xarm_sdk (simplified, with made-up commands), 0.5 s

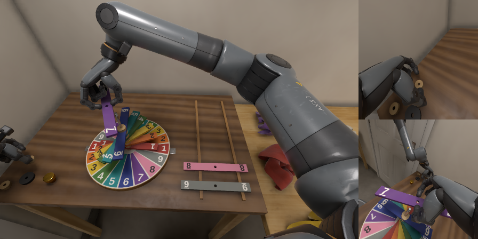R 511 114 218, -28 -4 -96, -3 100 -3, 12, tips 17 25 109, 25 63 109, 6 45 64, -14 43 56. L 530 439 41, 18 -24 -95, -70 -71 5, 24, tips 18 -19 108, 26 -74 109, 6 -44 74, -13 -40 66. Base. Camera 129 -17 527, 67 -15 -73, -22 -98 0
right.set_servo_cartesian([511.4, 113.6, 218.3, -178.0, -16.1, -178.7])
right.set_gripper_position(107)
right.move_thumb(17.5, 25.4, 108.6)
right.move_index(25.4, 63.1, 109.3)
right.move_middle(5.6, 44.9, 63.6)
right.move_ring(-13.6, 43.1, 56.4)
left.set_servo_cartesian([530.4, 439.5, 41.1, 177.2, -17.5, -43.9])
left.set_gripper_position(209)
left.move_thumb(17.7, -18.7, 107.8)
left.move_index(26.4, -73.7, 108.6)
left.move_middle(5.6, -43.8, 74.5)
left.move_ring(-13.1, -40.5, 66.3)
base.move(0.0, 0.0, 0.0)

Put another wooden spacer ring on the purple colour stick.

right.set_servo_cartesian([511.3, 113.0, 218.3, -178.2, -16.1, -178.8])
right.set_gripper_position(0)
right.move_thumb(18.2, 28.6, 106.1)
right.move_index(24.4, 55.6, 105.3)
right.move_middle(5.6, 44.4, 63.9)
right.move_ring(-13.4, 42.4, 56.1)
left.set_servo_cartesian([530.3, 445.7, 22.4, 177.7, -17.2, -42.3])
left.set_gripper_position(207)
left.move_thumb(17.8, -18.6, 107.8)
left.move_index(26.3, -73.3, 108.8)
left.move_middle(5.6, -44.0, 73.9)
left.move_ring(-13.2, -40.5, 66.4)
